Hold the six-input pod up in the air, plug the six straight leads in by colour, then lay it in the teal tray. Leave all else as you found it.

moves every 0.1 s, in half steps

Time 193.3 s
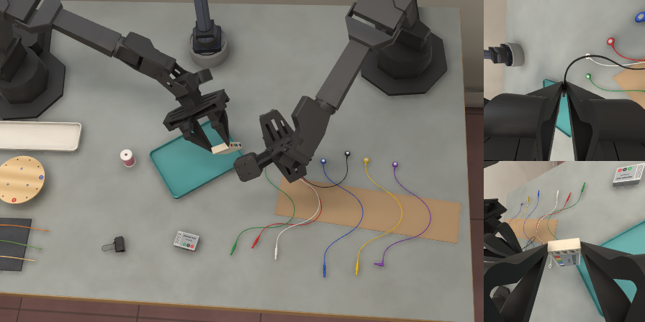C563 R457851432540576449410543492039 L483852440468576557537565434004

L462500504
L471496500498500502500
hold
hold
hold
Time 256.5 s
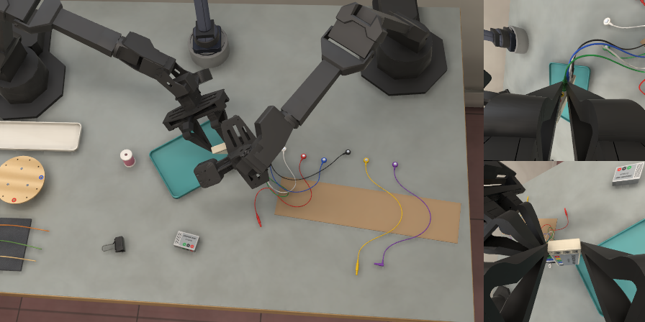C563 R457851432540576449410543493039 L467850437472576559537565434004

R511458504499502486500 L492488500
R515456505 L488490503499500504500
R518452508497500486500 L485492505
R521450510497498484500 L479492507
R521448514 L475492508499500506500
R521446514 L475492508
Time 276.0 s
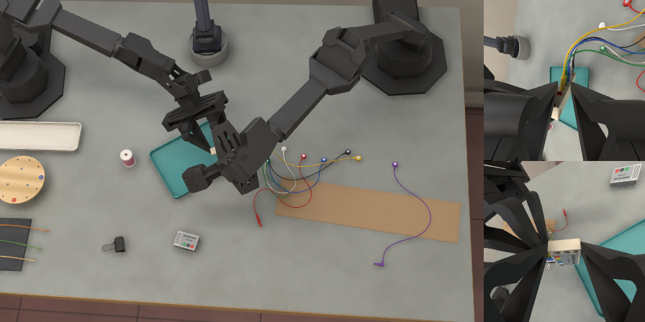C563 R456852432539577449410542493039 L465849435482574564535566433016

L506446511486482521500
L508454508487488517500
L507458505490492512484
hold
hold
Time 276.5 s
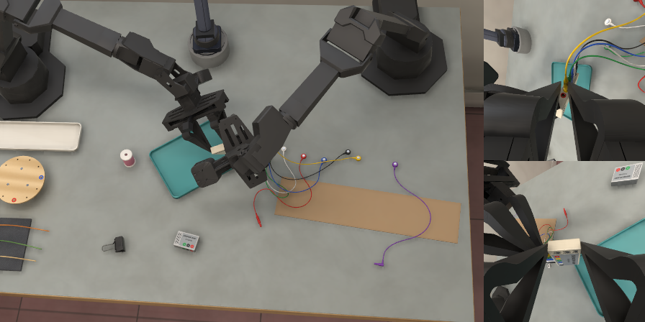C563 R456851432540577449410542493039 L466848436473575560537566434005

hold
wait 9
R508466498 L495456505490506512500
R508464500496498491500 L493458508489510517500
R511462502 L490458508489510517500
R513460503 L486458509
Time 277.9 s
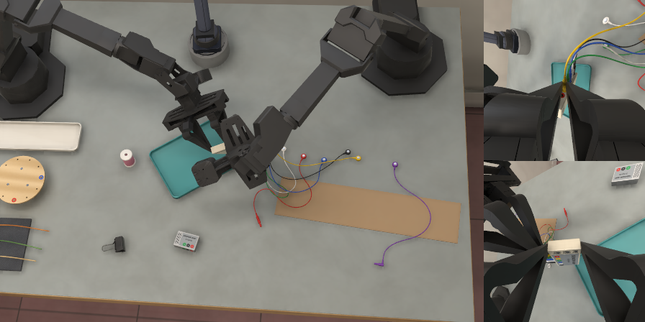C563 R456851432540577449410542493039 L466848436472575560533566432004

R516456507497498488500 L480460513493504514500
R518452508497496486500 L476460513
R521450510 L473462516
R523448511497496484500 L471462517
R523446511 L471462517
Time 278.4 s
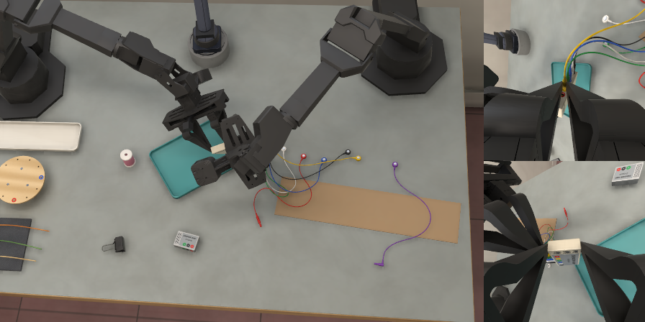C563 R456852432540577450410542492039 L466848436472575560532566432004

hold
R518452506495498487500 L478462511
R513458501495498489500 L485460507492504510500
R510462498496500491500 L491460506492502508500
R505466495496500493500 L497460503
R505468493 L499460504
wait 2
R512462497498500490500 L494460510
R516456500497498488500 L487460513494502510500
R520452506497498486500 L481460515494502511500
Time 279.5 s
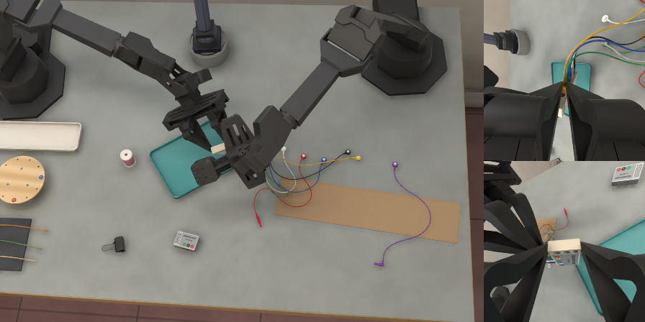C563 R456851432540577450410542492039 L466848436472575559532566432004

R524448507497496484500 L477462517
R525446509496498482500 L473464518
R527444510498500482500 L471464519
R527444510500502480500
R525444511
R523446511496500482500 L473464518496502511500
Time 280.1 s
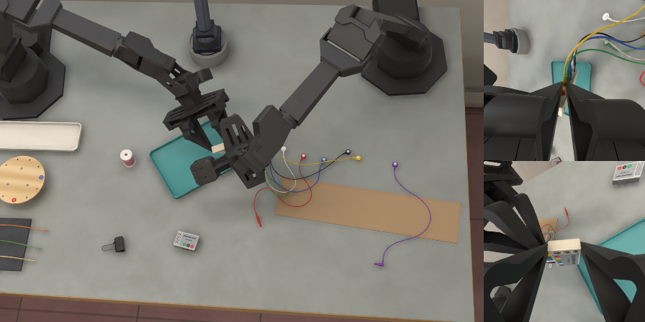C563 R457851432540577450410543494039 L466848436472576559532565431004

R523446511495496485500 L474464520498500509500
R523446509493492487500
R523446511492488490500 L474466520496502511500
R523448511492488492500
R523448511492490490500 L474466520495506513500
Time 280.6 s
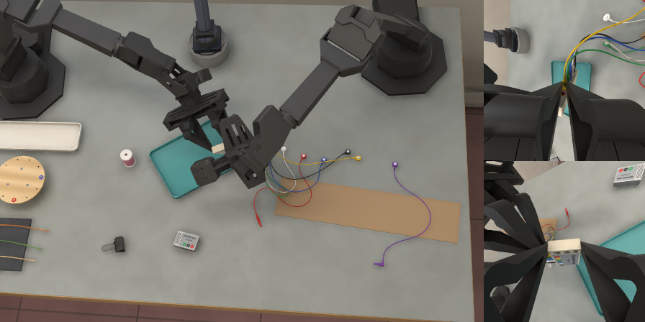C563 R457851432540576450410542491039 L466848436472576559533565432004

R523448513495494487500 L474466520495508515500
R523448513497498484500 L476466520493510516500
hold
R523450511498500484500 L475464518497506513500
R518456506499502486500 L483462514496502509500
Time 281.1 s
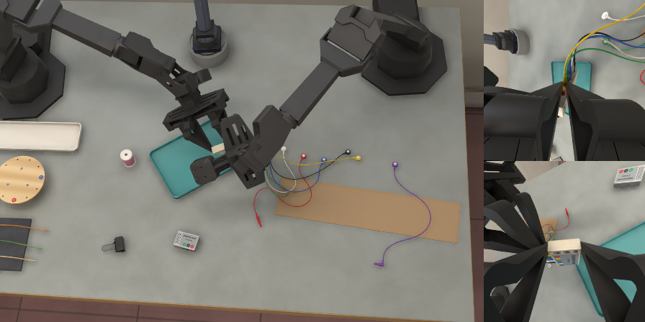C563 R457851432540576449410542491039 L466848436472576559530565431004

R513462501499502488500 L490460508495500507500
R508466498498502490500 L495460505495500505500
R505470497498502492500 L499460504
R505472495 L498460502493502506500
L498460502
R505472495497500495500
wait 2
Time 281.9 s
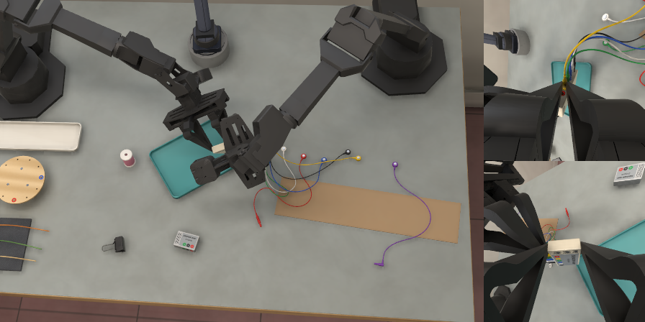C563 R457851432541576450410543492039 L466848436472576559531565431004

L498460502493502506511
hold
hold
hold
L496468499495500505500
R503474495 L493482495497500505500
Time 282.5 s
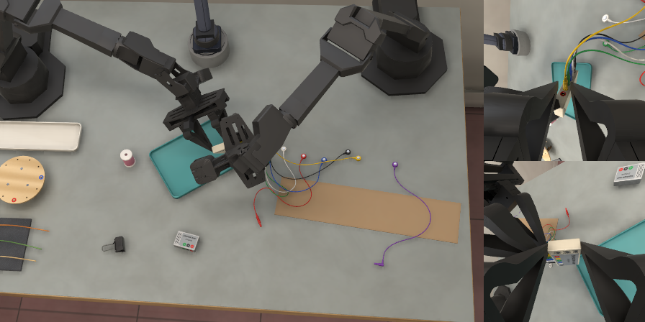C563 R457851432541576450410543492039 L466848436473576559531565431015

L494480489499500504500
L496466482
L505452474498498500500
L513438466495494495500
R503468497 L517432467489484488500
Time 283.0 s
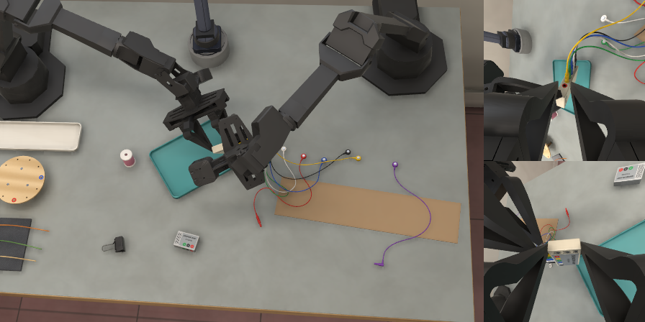C563 R457851432541576449410543492039 L466843433473576559532565431015

R502456502498502490500 L518430478484474481500
R498450511 L515446484478462474500
R491450525497500488500 L513462487472452465500
R478450542 L511474485465438461500
R469448556 L513496483461426453500
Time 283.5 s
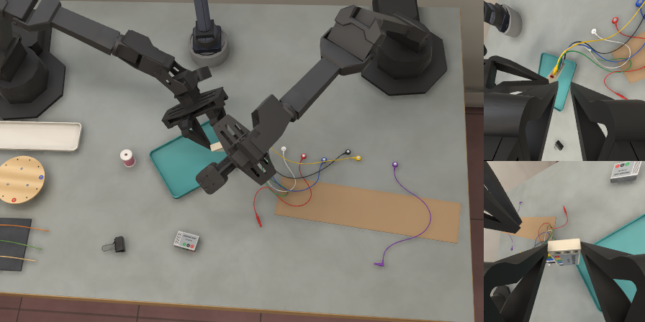C563 R455852434540577450410543493039 L469841429478587544564547439015

R468446558 L515508476455418453500
R473448553 L518514471449414454500
R480450539 L519514467444416461500
L518512463440418468500
L516510462436424477500
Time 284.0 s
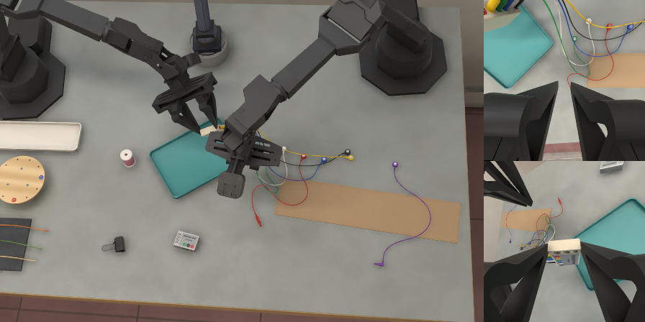C563 R450851443541576450410543493039 L473852423497600509598505482015

L513506458433428484500
L507502459433438492500
L502498463436446498500
L499510467443458500500
L498532472453470500500
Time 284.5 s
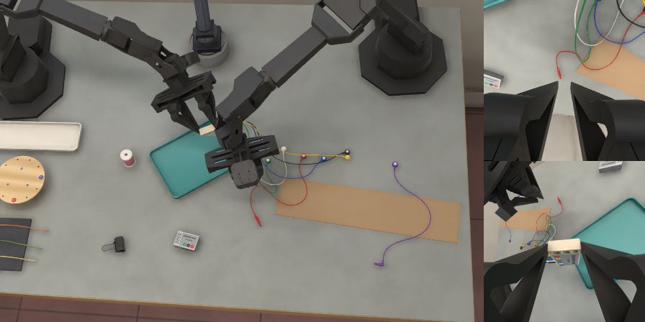C563 R450851443540576450410543493039 L475861415513595472596495527015

L500550473463478500500
L504562471471486500500
L506562472480490500500
L505546474
L502528481492498502500
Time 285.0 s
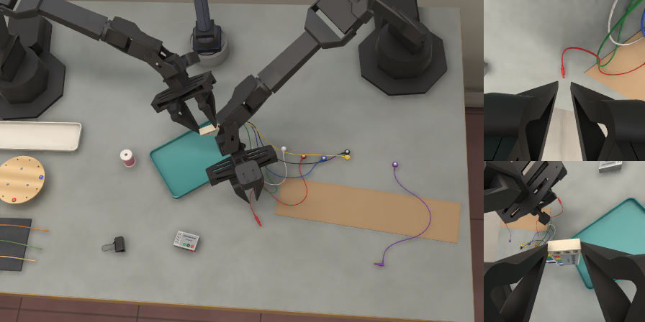C563 R450851443540576450410543493039 L475872410517588456592502539015

L503514487
hold
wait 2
L501494496
hold
hold
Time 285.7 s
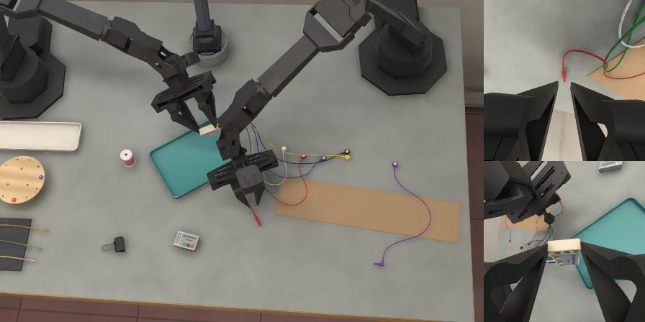C563 R450851443540576450410543493039 L476874409517588456592502539015

L499498488497494503500
L495502479495488503500
L496516472495482505500
L497524468495478503500
L497526470
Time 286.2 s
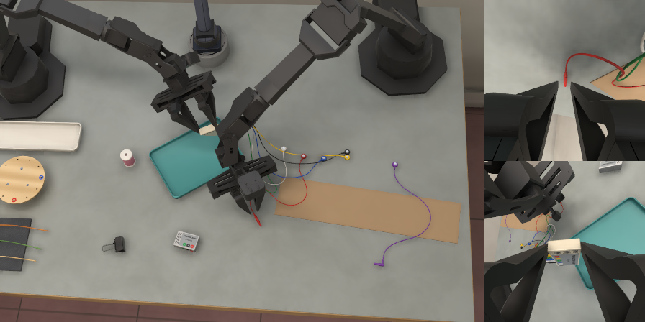C563 R450851443541576450410543493039 L476878407519588456589503546015

L499522476497490503500
L501516485498496502500
L505510493498498500484
hold
L503502495
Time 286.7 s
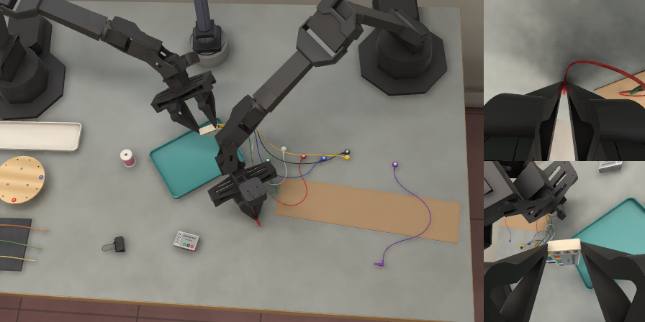C563 R450851443541576450410543493039 L476882405522588457587503550005

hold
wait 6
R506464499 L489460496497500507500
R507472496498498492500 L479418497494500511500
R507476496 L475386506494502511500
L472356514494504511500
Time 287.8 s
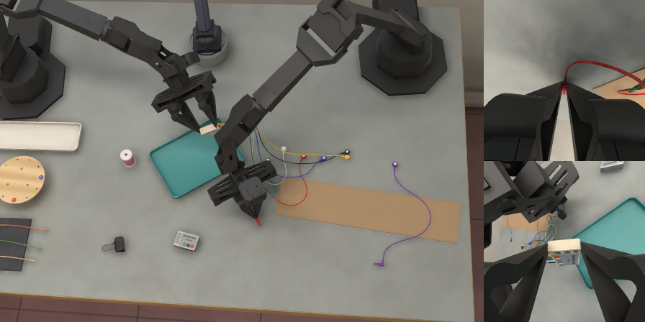C563 R450851443541576450410544492039 L476882406522588458587502550004

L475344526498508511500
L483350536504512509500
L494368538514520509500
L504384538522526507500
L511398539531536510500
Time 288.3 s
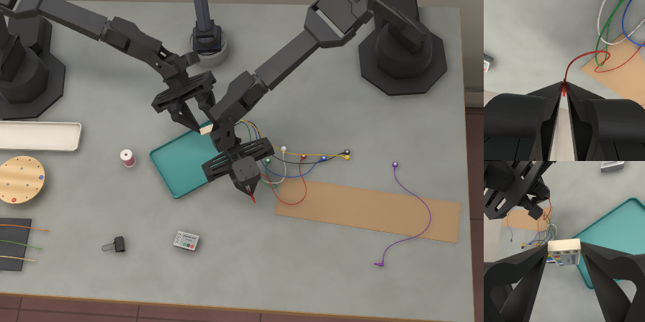C563 R450851443542576450410544492039 L474863413518592465591497540004

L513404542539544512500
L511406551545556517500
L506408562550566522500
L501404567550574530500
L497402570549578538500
